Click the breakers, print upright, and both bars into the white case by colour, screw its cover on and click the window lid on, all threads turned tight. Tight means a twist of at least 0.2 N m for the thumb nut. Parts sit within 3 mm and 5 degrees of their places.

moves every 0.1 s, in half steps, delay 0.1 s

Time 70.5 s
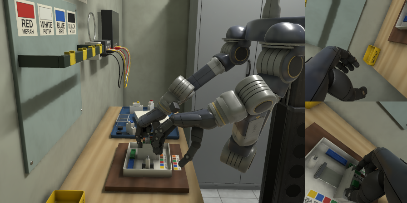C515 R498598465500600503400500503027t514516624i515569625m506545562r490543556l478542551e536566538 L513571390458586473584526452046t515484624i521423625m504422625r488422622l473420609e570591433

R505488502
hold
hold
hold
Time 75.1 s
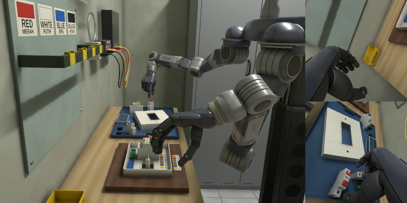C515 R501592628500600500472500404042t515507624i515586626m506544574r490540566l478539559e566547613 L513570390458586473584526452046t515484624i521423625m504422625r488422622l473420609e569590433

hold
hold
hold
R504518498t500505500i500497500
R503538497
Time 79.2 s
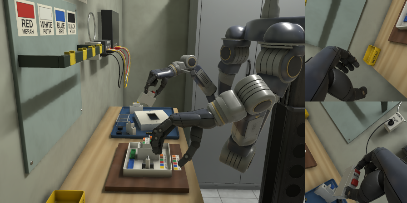C515 R500566532452587491426454451025t515519624i515572625m507545563r490543556l478541551e588592571 L513570390458586473584526452046t515484624i521423625m504422625r488422622l473420609e569590433

R498504400479520483500
R497504403483520477500
R496506401489520474500
R498506400493520473500e372450462
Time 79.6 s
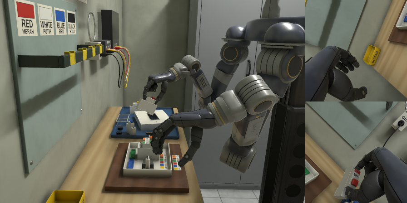C515 R500568509461591484414458471025t515519624i515572625m507545563r490543556l478541551e573590569 L513570390458586473584526453046t515484624i521423625m504422625r488422622l473420609e569590433

R499506398498520470500e379442437
R499508398503520471500e398440416
R499508396505518472500e420440402
R500508395509518474500e440440393
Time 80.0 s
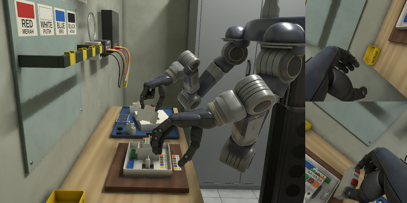C515 R499570487480597488403478486025t515519624i515572625m507545563r490543556l478541551e547578555 L513570390458586473584526453046t515484624i521423625m504422625r488422622l473420609e569590433

R500512395512518477500e459442391
R503518401511516480500e478448398
R502524429510510487500
R501526462506506493500
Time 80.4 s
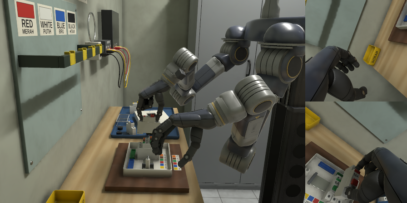C515 R499573464497600497400497499025t515519624i515572625m507545563r490543556l478541551e537565532 L513571390458586473584526453046t515484624i521423625m504422625r488422622l473420609e569590433

R502518488
R502506499
hold
hold
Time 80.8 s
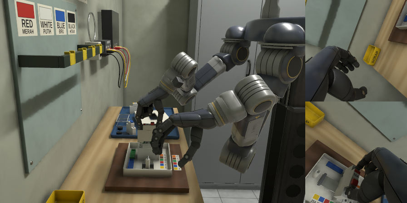C515 R499577459500600500400500502025t515519624i515572625m507545563r490543556l478541551e537563527 L513570390458586473584526452046t515484624i521423625m504422625r488422622l473420609e569591433

hold
hold
R502498506
hold
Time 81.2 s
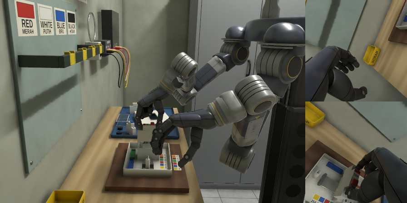C515 R499578459500600500400500501025t515519624i515572625m507545563r490543556l478541551e537563527 L513571390458586473584526453046t515484624i521423625m504422625r488422622l473420609e569590433

R502498506
hold
hold
R499520498504500498500
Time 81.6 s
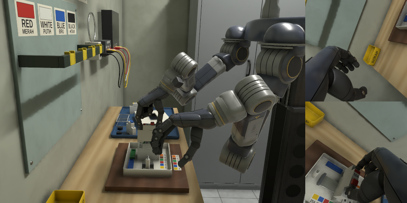C515 R499578459500600500400500501025t515519624i515572625m507545563r490543556l478541551e537564527 L513570390458586473584526453046t515484624i521423625m504422625r488422622l473420609e569590433

R498544494509500496500
R499552494510500498500
R501548497509500500500
R502536506
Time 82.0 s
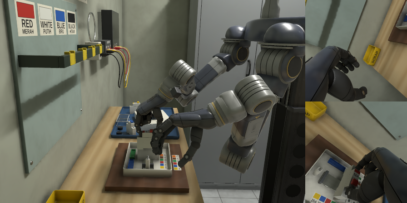C515 R499586458502600505400502501025t515519624i515572625m507545563r490543556l478541551e539565526 L513571390458586473584526453046t515484624i521423625m504422625r488422622l473420609e569590433

R503524507
R503518507497500499500
R502514506496500500500
R501514506494500501500
